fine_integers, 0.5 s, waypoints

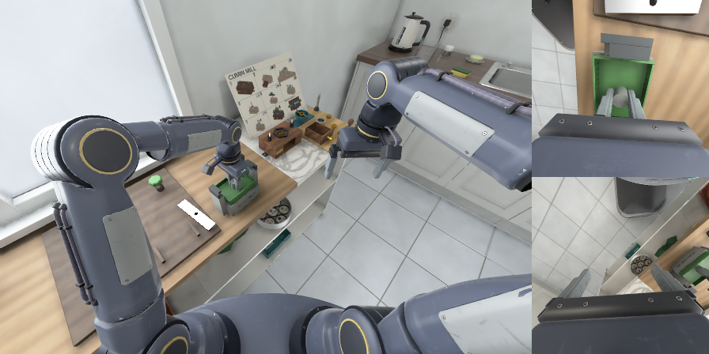R 385 -224 265, 0 0 -100, 0 100 0, 110. L 507 95 84, 0 0 -100, 69 73 0, 25. Base. Camera 51 -2 641, 66 -2 -76, -2 -100 0
38527,-22379,26480,-21,-31407,-11,11000,50684,9504,8363,-11593,-29171,14,2496,0,0,0

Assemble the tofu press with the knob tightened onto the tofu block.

38541,-22386,26474,-22,-31414,-6,11000,50649,9496,8016,-11591,-29195,10,3996,2,-5,-3
